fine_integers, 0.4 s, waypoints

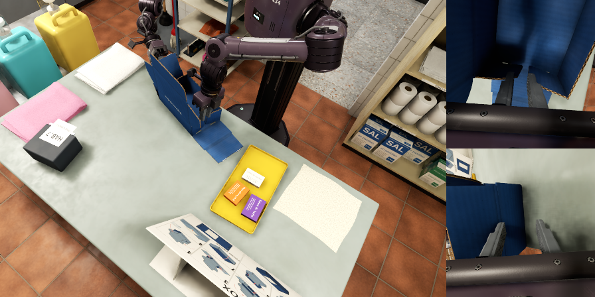R 506 -156 913, 20 83 -52, 1 -53 -85, 45. L 505 124 933, 13 1 -99, -99 -11 -13, 19. Base. Camera 916 623 1749, -39 -36 -85, -78 62 9
50565,-15604,91346,-21173,1122,-2175,4475,50533,12433,93274,-22686,20353,-1389,1892,0,0,0

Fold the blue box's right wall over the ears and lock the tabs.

51643,-12666,93953,-21584,1445,-2871,6463,50390,12786,92020,-22748,20389,-1173,2183,-2,19,6
